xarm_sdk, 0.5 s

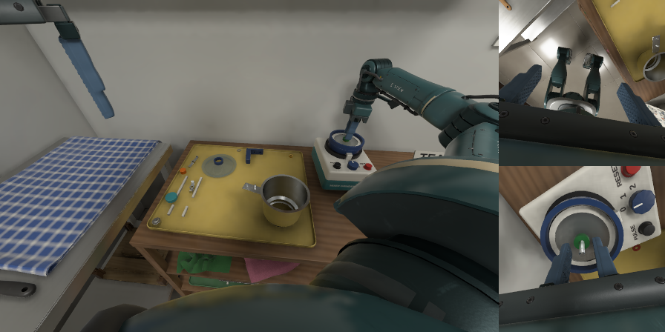R 360 -671 956, 0 0 -100, -60 80 0, 31. L 351 33 1225, 0 0 -100, 0 -100 0, 110. Base. Head -35 42. Camera 98 -48 1310, 61 -43 -67, -57 -82 0
right.set_servo_cartesian([359.7, -670.9, 955.7, -179.9, 0.3, -143.4])
right.set_gripper_position(242)
left.set_servo_cartesian([351.0, 33.3, 1225.4, 180.0, 0.0, 0.1])
left.set_gripper_position(850)
base.move(0.0, 0.0, 0.0)
head.move(-34.9, 42.0)

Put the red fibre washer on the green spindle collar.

right.set_servo_cartesian([364.1, -627.9, 991.1, -179.8, 0.3, -142.8])
left.set_servo_cartesian([351.0, 33.4, 1225.4, 180.0, 0.0, 0.1])
base.move(0.1, 0.2, 0.0)
